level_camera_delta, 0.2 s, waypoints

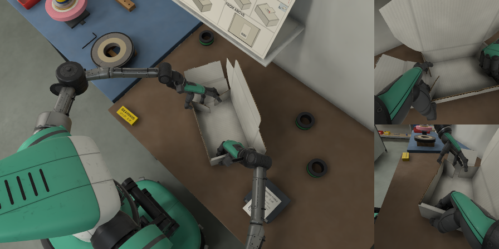R 6 1155 310, -44 87 -21, -27 10 96, 6, tips 17 32 125, 20 53 124, 4 53 125, -12 56 121, -27 57 109. L -69 1129 517, 7 86 -51, -91 -16 -39, 96, tips -5 -17 112, 30 -133 105, 3 -133 106, -12 -58 123, -31 -125 83. Base. Camera 1183, -10 92 37, 99 11 0

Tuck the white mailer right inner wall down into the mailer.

R499506496501500495495t500514495i500499499m500498499r500499500l500500500 L499502499499500501500t500498499i496502501m503502501r500502499l500500500 B500500500
